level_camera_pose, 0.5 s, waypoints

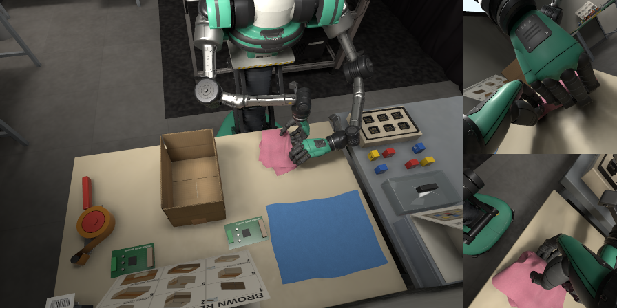R 231 869 609, -51 86 -9, 85 52 13, 34, tips 15 22 124, 21 71 125, 4 71 125, -12 71 122, -27 73 110. L 252 882 514, -50 86 -8, 85 51 15, 0, tips 16 -49 120, 19 -60 126, 3 -55 124, -13 -51 122, -27 -53 109. Base. Camera 1711, 0 86 51, 100 0 0
R558717402449586491585552513034t500500500i500500500m500500500r500500500l500500500 L563720379450586492585551515000t500500500i500500500m500500500r500500500l500500500 B500500500

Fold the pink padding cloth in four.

R557703406453587490586548514040t500497500i500503500m500502500r500504500l500503500 L563716377453588491587548515000t504474484i501524489m502508495
